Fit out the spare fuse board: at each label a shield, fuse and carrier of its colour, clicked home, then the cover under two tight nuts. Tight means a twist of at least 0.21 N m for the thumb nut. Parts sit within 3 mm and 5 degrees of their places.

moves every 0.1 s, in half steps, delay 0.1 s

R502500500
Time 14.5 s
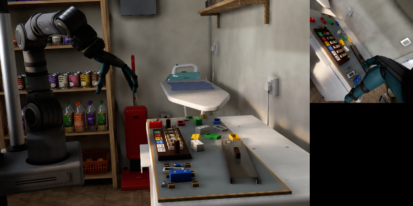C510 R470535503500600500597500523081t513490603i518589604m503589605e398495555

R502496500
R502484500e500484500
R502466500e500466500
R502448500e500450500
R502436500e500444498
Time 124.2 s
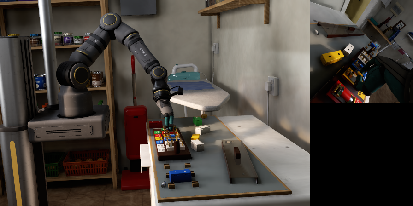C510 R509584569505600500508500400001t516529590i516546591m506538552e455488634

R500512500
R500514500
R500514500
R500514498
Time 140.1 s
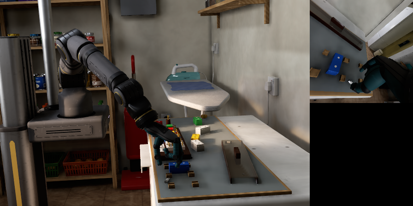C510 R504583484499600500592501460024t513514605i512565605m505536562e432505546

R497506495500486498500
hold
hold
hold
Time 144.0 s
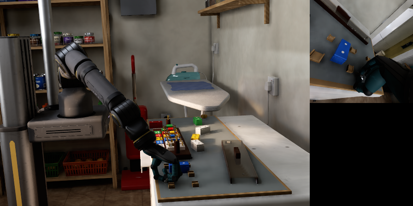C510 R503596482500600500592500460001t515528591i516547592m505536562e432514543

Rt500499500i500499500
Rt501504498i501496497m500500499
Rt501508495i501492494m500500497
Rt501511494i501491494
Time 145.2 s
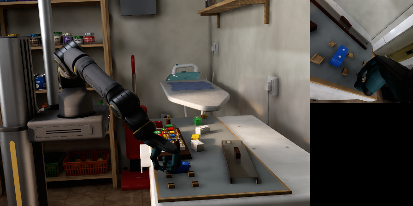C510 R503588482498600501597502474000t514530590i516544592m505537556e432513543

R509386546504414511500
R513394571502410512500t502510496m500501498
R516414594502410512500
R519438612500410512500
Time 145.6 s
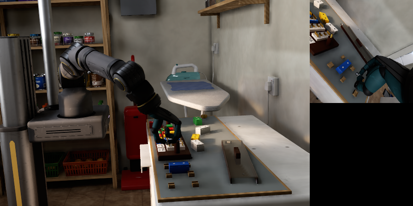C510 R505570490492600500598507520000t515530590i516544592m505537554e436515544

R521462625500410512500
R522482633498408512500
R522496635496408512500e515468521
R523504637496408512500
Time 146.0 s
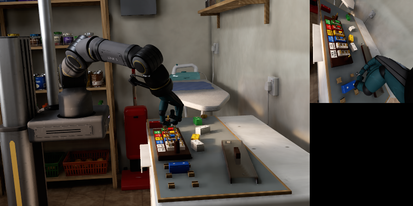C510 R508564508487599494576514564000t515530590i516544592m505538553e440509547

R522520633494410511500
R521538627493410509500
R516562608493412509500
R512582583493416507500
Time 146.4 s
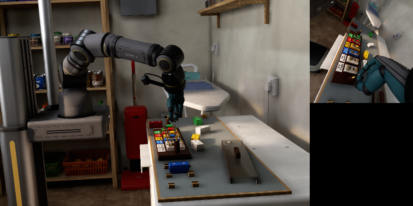C510 R511568529487598483535520592000t515530590i516544592m505538553e444505550

R506588552493430505500
R504580527495454503500
R500560510496474501500
hold
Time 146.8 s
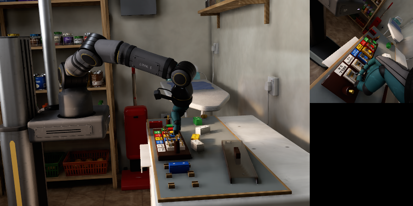C510 R512581537492597476499524597000t515530590i516544592m505538553e449508552

R500514502
R500504500500500500500
hold
hold
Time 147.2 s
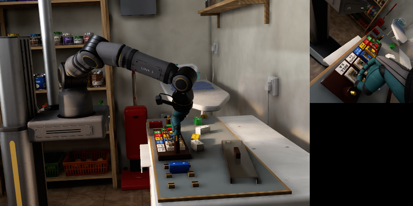C510 R512584537493597475496524597000t515530590i516544592m505538553e451510552

hold
R500500502500498500500
R500500502500496500500
R500500502500494500500
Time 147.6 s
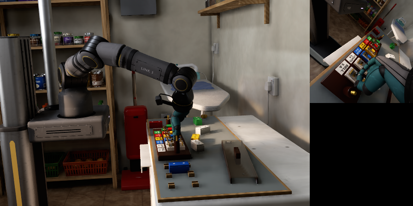C510 R512584537493597476496524597000t515531590i516544592m505538553e451510552

R500502502500494500500
R502506502
R502510500
R502512500
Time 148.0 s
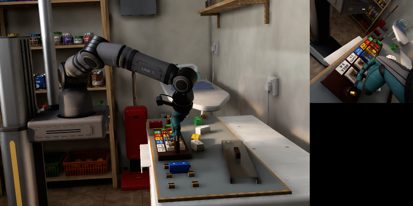C510 R512584538493597475493524597000t515530590i516544592m505538553e451510552

R500514500
R500514500
R500514502
R500516500
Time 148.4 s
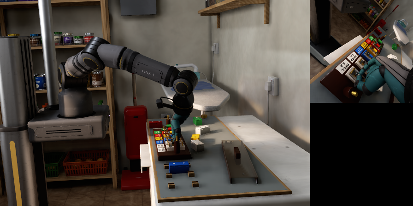C510 R512587538493597475493524597000t515530590i516544592m505538553e451511552

R500516500
R500514500
hold
hold
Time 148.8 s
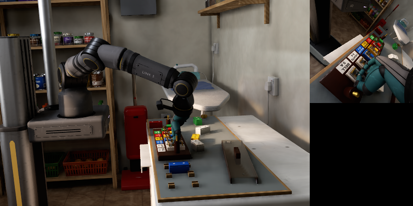C510 R512588538494597475493525597000t515530590i516544591m505538553e452512551

R500504500t500505498i501495497
R500500500t500501500i500499500
R500496500t500499500i500501500
R500494498t500498500i500502500
R502482500502506500500t500497500i500503500
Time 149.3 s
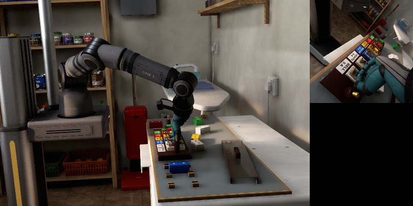C510 R512588538493597475493525597000t515529590i516544591m505538553e452512552

R508470501502514498500
R527460510505536497500
R545462521507558497500t501497500
R568470533509576495500t500501500i499503500m500499504e506498503
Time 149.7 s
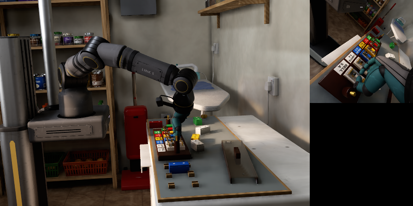C510 R513584538492597476500524597003t515527590i516547591m505538553e451510552

R581480539511586494500m500500505
R587488542511592492500m500500505
R587494542510594489500m500500503
R586496544508594489500
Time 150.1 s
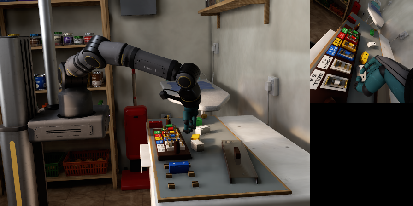C510 R525580544486598486542518589003t515528590i515550591m505537557e452510553

R586498544506594487500m500500502
R588498546504594486500
R586500544502594486500m500500502
R586506546500594486500m500500502
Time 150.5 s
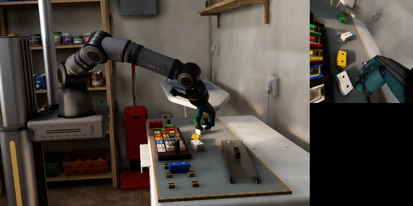C510 R539580551488599497582512556003t515528590i515550591m506537559e454506556

R584510545498594486500
R580520543496592485500m500500502
R573526540496586485500
R556530529496572487500
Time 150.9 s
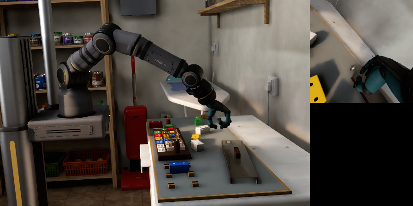C510 R552582558493600502599507508003t515528590i515550591m506537561e461499567

R536528518496554489500
R519520507495534493500
hold
R502504500
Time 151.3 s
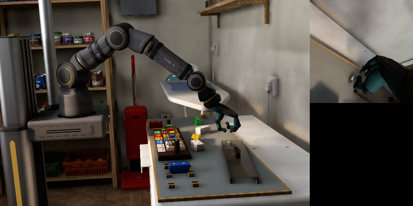C510 R560587562500600501597501474003t515528590i515550591m506537562e469498582

hold
hold
hold
R500506502500494500500t499494500i499506500
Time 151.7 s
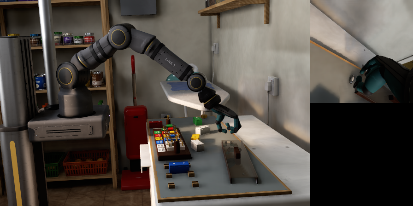C510 R560587562500600500596500471003t515528590i515550591m506537562e470498584

R500512502500488500500t499489501i499511500
R500528500500486500500
R500542498500486500500
R500546500t499498500
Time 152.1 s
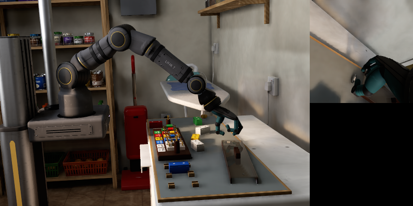C510 R560590563500600500597500477017t514519591i514560592m506537562e470499582

R500542500
R500526500
hold
hold
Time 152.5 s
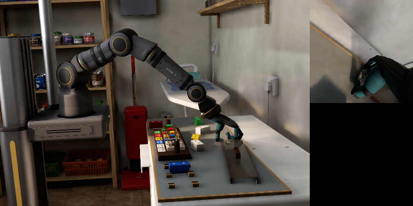C510 R560596563500600500598500480019t514518591i514561592m506537562e471504579

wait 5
R500500498
hold
hold
hold
Rt501503499i500497500
Rt501509499i501492500
R498500498t500506500i500497500
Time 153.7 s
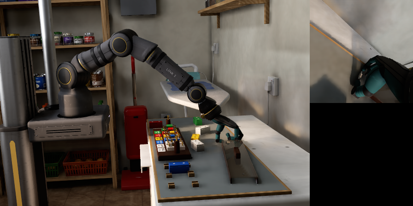C510 R560596562500600500598500480018t514518591i514561591m506537562e472504579

Rt500503499i500498499m500500499
Rt500496500i500499500m499500500
Rt500498499i501496499m500500499
Rt500502499i501494498m500500497
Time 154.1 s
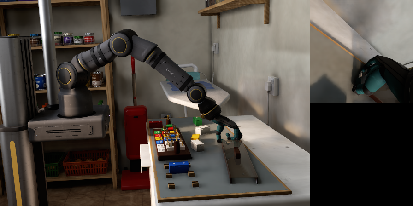C510 R560596562500600500598500480012t514523590i514557591m505537562e471504579

Rt500505499i501493498
Rt501506498
Ri501494499m500500497
R500498500t501506498i501494498
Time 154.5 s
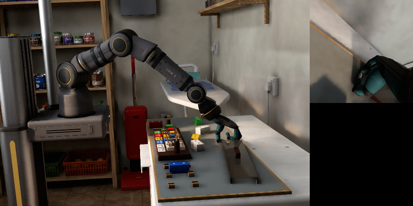C510 R560597562500600500598500480011t514522590i515554591m505537559e471504579

R500496500
R500492502i501493497m500500497
R493486503
R485482506
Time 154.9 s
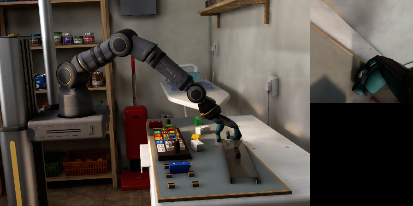C510 R560596562500600500598500480010t515523590i515554592m505537556e471504579

R464486513t500505498m500500498
R444494520
R444506520
R457516516
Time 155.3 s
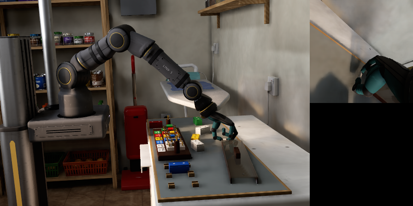C510 R555594564500600500598500480010t515523590i515554592m505537554e469499580

R474516508
hold
hold
hold
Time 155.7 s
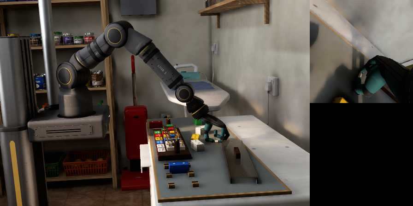C510 R550596566500600500598500480010t515523590i515554592m505537553e467496581

hold
R502498500t500502499i501496499
Rt500501500i500499500
R502496500t500499500i500501500
R500494500t500498500i500502500
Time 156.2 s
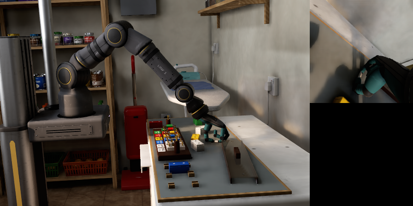C510 R550596566500600500598500480010t515523591i515554592m505537553e467496581

R500484500500504500500t500497500i500502499
R500476500500510500500t500496500i500503499
R500476500500530500500t499495500i499505500m500499503
R498484500500550502500t499497500i499504500m500500505
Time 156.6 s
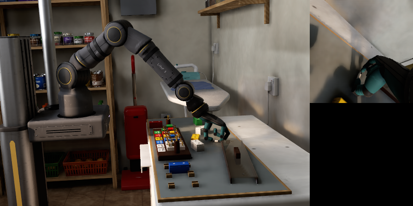C510 R550594566500600500598500478014t515520591i515557592m505537553e467495582

R500486500500570502500m500500505
R500486500500582500500m500500505
R502482498498590498500m500500505
R504480499496592497500
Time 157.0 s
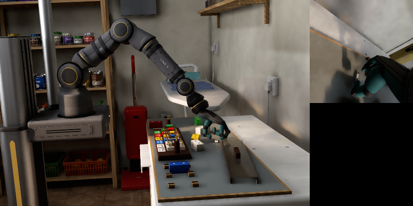C510 R549593566499600501586502448019t514517591i514561592m505537558e471494600

R504480501496592499500
R504482503496590499500
R502484502496590499500
R500488502498590500500
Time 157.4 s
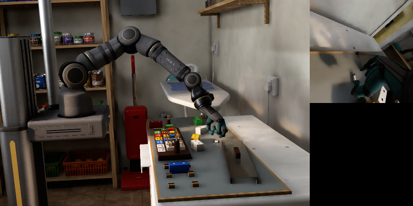C510 R549590566500600501550501413019t514517591i514561592m505537562e475504620

R498490502498588502500
R496492501498582502500
R496494501500568502500
R496496501500552500500
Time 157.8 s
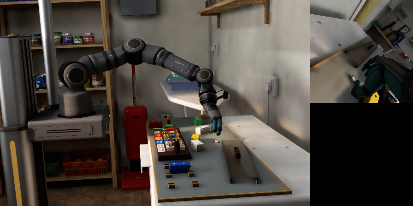C510 R549588566500600500503500400019t514517591i514561592m505537562e478515623

R496498499500532500500
R498498500
hold
hold
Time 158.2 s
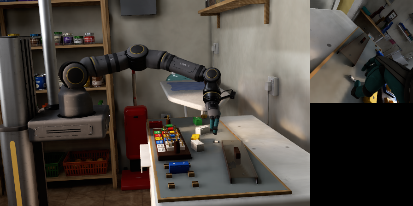C510 R549588566500600500480500402019t514517591i514561592m505537562e480520619

hold
R500518498500498500500t500503500i500497500
R500534498t501505500i501495500
R500550498500496500500
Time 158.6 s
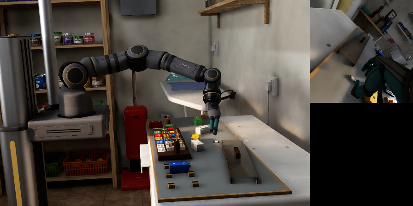C510 R549589566500600500480500402017t514518591i514560592m505537562e480520619

R500550498t500504500i500496500
R500538498t500502500i500498500
Rt500502500
Rt500498499i500499499
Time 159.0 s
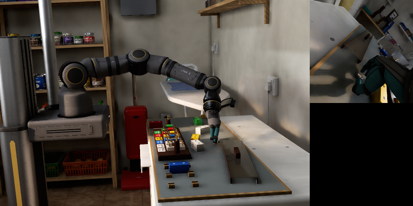C510 R549596566500600500481500402011t514523591i514555592m505537562e481524619

Rt500501499i501496499m500500499
Rt500499500i500499500m499500500
Rt500502499i500498499m500500499
Rt500503501i500497501m500500501
Rt500504500i500496500
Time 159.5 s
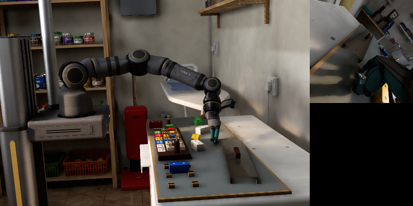C510 R549597566500600500481500402009t514523590i515553591m505537562e481525619

Rt500504501i500496501
Rt500504500i500495500
Ri500495500
Ri500495500
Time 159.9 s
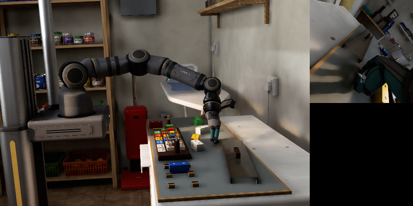C510 R549596566500600500481500402003t514527591i515549592m505536562e481525619

Rt500503500i500495500
Rt500500499i500498499
Rt501504497i501495496m500500498
Rt501508495i502492494m500500497
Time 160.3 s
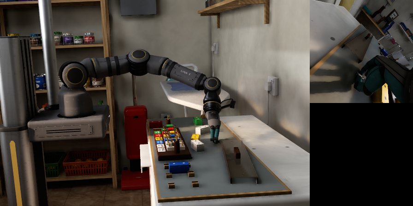C510 R549596566500600500481500402000t514529591i516545592m505536562e481525619

R500498500t502510494i502491494
R498496500t501510495i502491495m500500497
R498486500m500500497
R498472500t501510496
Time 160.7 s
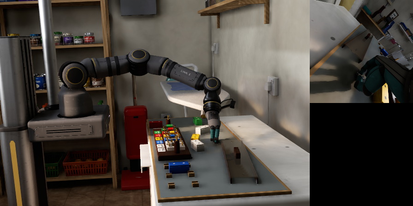C510 R549596566500600500481500402000t515530589i516545591m505536559e481525619

R489452494500496498500m500500497
R472432486500492498500
R444426471499488496500
R412434456499484494500i502490494m500500498
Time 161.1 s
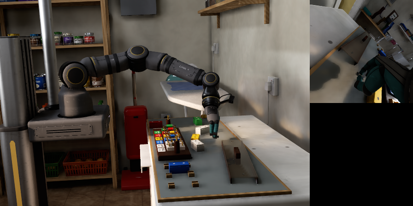C510 R548590565501600500483500401000t515530590i516545592m505537556e480519621

R385454444499482494500
R368476439499480494500
R366494439499482494500m500501498
R371504442501482494500
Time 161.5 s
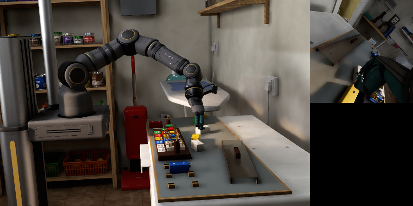C510 R532581558505600500493500400000t515530590i516544592m505537554e471503627

R392510451501486496500
R417514463500488498500
R447514476
R472510486
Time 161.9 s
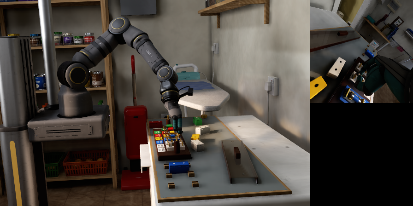C510 R514582549508600500502500400000t515530590i516544592m505538553e465492625

hold
R498502498
hold
hold
hold
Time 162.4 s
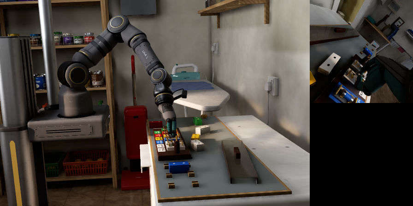C510 R511584548508600500503500400000t515530590i516544592m505538553e464491624

R500500500500500498500
R500500498500496498500
R500500498500494500500
R500500498500492500500
R500500498500492500500
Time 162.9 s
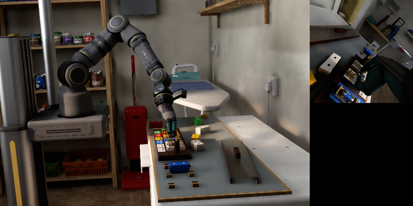C510 R511584548509600500505500400000t515530590i516544592m505538553e464491623

R500502498500492500500
R500502498500492500500
R500500498500492500500
R500500498500492500500
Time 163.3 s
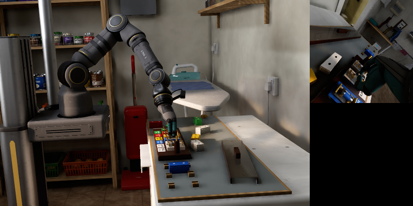C510 R511584548509600501509500400000t515530590i516544592m505538553e464490622

R500504500
R500508500500496500500
R500512500
R500512498
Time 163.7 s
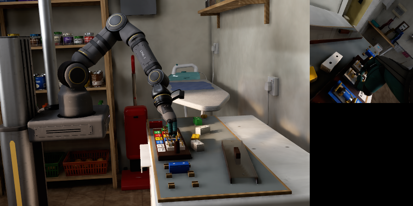C510 R511584548509600501513500401000t515530590i516544592m505538553e464489621

R500512498
R500512498
R502512500
R502512500
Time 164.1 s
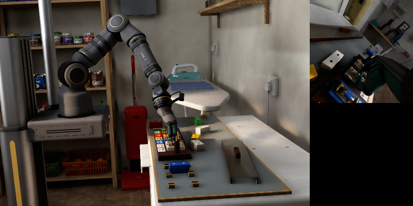C510 R511586547509600501513500401000t515530590i516544592m505538553e465490621

R500514500
R500514500
R500514500
hold
